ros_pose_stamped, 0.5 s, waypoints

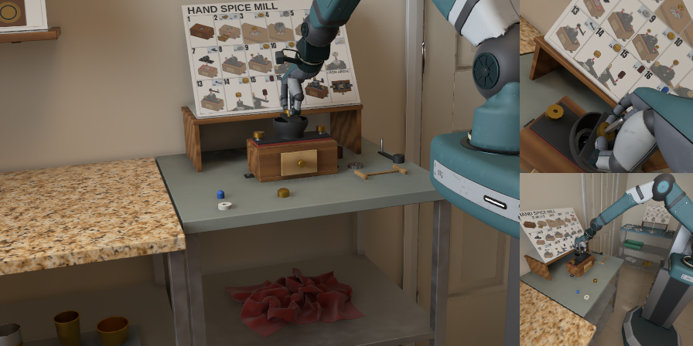R 175 -674 978, 9 0 -100, 2 -100 0, 10, tips 18 29 107, 19 63 108, 6 45 63. Base. Camera 605 750 1273, -23 -93 -28, -97 25 -5
pose: {position: {x: 0.1751, y: -0.6743, z: 0.9777}, orientation: {x: -0.999, y: -0.012, z: -0.044, w: 0.001}}
gripper: {position: 0.0099}
thumb: {thumb_x: 0.0183, thumb_y: 0.0293, thumb_z: 0.1066}
index: {index_x: 0.0186, index_y: 0.0630, index_z: 0.1075}
middle: {middle_x: 0.0062, middle_y: 0.0454, middle_z: 0.0627}
base: {forward: 0.0000, left: 0.0000, turn_left: 0.000}

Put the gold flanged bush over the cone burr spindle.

pose: {position: {x: 0.1764, y: -0.6730, z: 0.9744}, orientation: {x: -0.999, y: -0.011, z: -0.043, w: 0.000}}
gripper: {position: 0.0000}
thumb: {thumb_x: 0.0183, thumb_y: 0.0327, thumb_z: 0.1051}
index: {index_x: 0.0188, index_y: 0.0559, index_z: 0.1051}
middle: {middle_x: 0.0062, middle_y: 0.0455, middle_z: 0.0627}
